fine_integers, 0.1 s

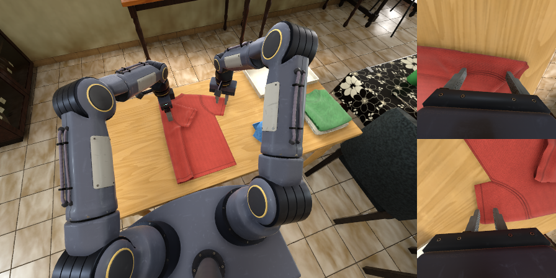R 565 -274 35, 1 0 -100, 53 85 0, 30. L 594 -19 38, 0 0 -100, 100 0 0, 91. Base. Camera 36 -23 726, 45 -16 -88, -33 -94 0
56494,-27447,3527,8641,30128,19,2997,59392,-1914,3787,-22165,-22246,-7,9102,0,0,0

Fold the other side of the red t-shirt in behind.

56495,-27481,2924,8644,30129,13,2997,59399,-1953,3202,-22162,-22247,-8,9102,-1,0,0
